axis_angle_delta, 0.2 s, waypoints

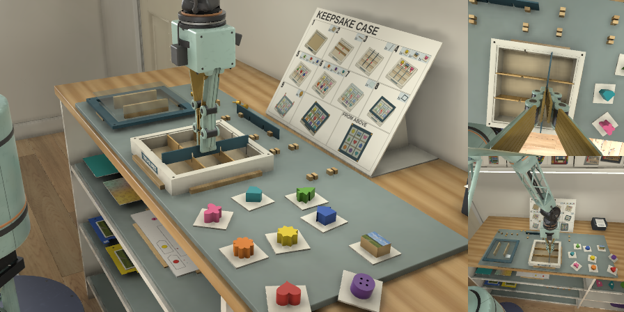R 107 -605 73, 1 0 -100, -64 -77 0, 2. Base. Camera -879 -1059 546, 84 33 -43, 37 -93 0

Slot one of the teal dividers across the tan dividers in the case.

position: 0.0 0.0 -1.4; rotation: -0.56 -0.83 -0.07 0.1; gripper: 0.0
base: 0.0 0.0 0.0
